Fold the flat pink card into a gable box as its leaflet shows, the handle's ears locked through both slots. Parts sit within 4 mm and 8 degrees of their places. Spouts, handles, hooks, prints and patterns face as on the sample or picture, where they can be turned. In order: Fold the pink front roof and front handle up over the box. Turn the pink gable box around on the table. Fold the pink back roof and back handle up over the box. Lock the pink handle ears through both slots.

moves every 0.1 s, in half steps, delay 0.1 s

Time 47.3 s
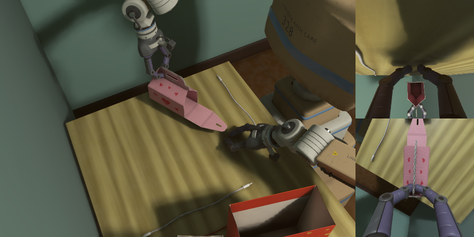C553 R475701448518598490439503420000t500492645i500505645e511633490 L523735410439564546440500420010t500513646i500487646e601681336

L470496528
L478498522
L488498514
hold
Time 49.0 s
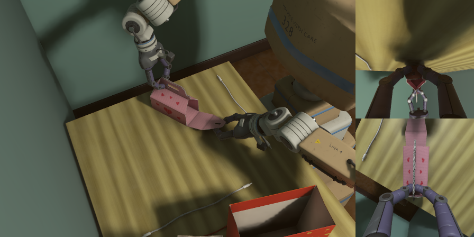C553 R474713447521597489440504420000t500492645i500505644e507639492 L516729417439563547439500421010t500513646i500487646e591680339

L470442526510500510500
L466450529510500514500
L459456533510500514500e476500514
L457464535508500512500
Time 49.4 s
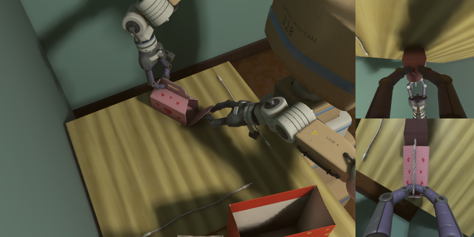C553 R474713447521597489440504420000t500492645i500505644e507639492 L509718422434555551439500421010t500513646i500487646e588678340

L459472533506500508500
L468482529
L482490518
hold
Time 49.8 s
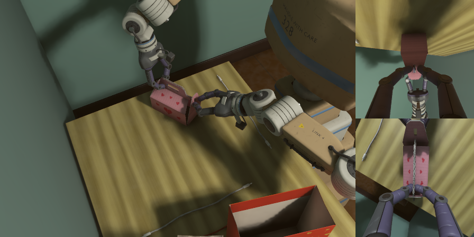C553 R474713447521597489440504420000t500492645i500505644e507639492 L501713428432550553439500421010t500513646i500487646e581677345

hold
hold
L500498502
hold
L500496506500498502500
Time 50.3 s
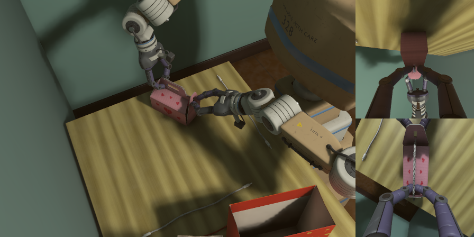C553 R474713447521597489440504420000t500492645i500505644e507639492 L500713428431550553439500421010t500513646i500487646e580677345

L498496508500496502500
L496496510
L494496510
L492496508
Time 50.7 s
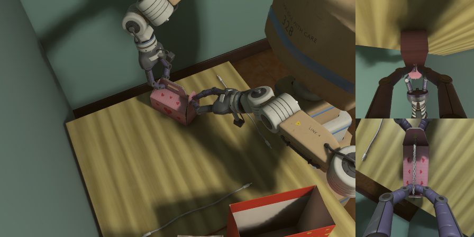C553 R474713447521597489440504420000t500492645i500505644e507639492 L499712430430550552440500420010t500513646i500487646e579678346

L492496508
L492496508
L494498508
L494498508
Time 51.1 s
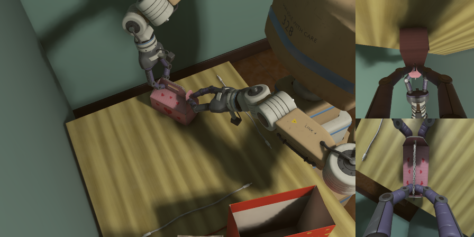C553 R474713447521597489440504420000t500492645i500505644e507639492 L497712431430550552440500420010t500513646i500487646e577678348

L494498508
L494498508
L494498506
L496498506
